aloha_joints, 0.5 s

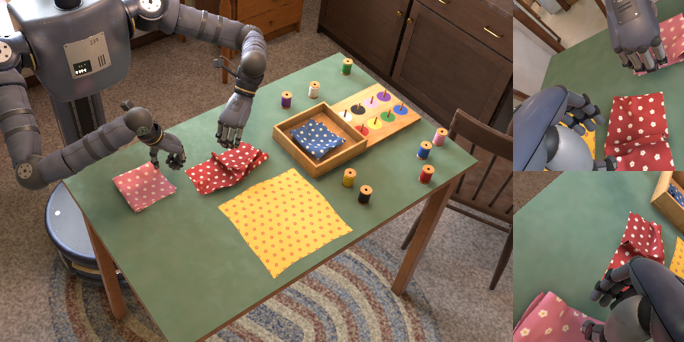R joints 60 13 -60 101 70 -91 -14, 441 45 61, -1 -21 -98, 1 98 -21, 25, tips 15 27 124, 21 67 126, 4 67 125, -12 67 121, -28 69 109. L joints 56 54 -39 104 90 -81 -24, 515 224 133, 0 0 -100, -43 90 0, 40, tips 15 -19 124, 21 -75 125, 4 -74 125, -12 -75 121, -28 -78 109. Torso joints 640. Base. Camera 1464 -439 1310, -51 42 -75, 59 81 4
[0.969, 0.936, -0.678, 1.816, 1.579, -1.422, -0.422, 0.42, 0.015, -0.019, 0.124, 0.021, -0.075, 0.125, 0.004, -0.074, 0.125, -0.012, -0.075, 0.121, -0.028, -0.078, 0.109, 1.051, 0.234, -1.045, 1.760, 1.214, -1.589, -0.245, 0.26, 0.015, 0.027, 0.124, 0.021, 0.067, 0.126, 0.004, 0.067, 0.125, -0.012, 0.067, 0.121, -0.028, 0.069, 0.109, 0.640, 0.000, 0.000, 0.000]

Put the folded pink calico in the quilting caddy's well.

[0.969, 0.937, -0.678, 1.816, 1.579, -1.422, -0.422, 0.42, 0.015, -0.019, 0.124, 0.021, -0.075, 0.125, 0.004, -0.074, 0.125, -0.012, -0.076, 0.121, -0.028, -0.078, 0.109, 1.049, 0.287, -0.994, 1.814, 1.215, -1.582, -0.185, 0.04, 0.016, 0.043, 0.121, 0.021, 0.055, 0.124, 0.004, 0.059, 0.124, -0.012, 0.061, 0.121, -0.027, 0.063, 0.109, 0.640, 0.000, 0.000, 0.000]
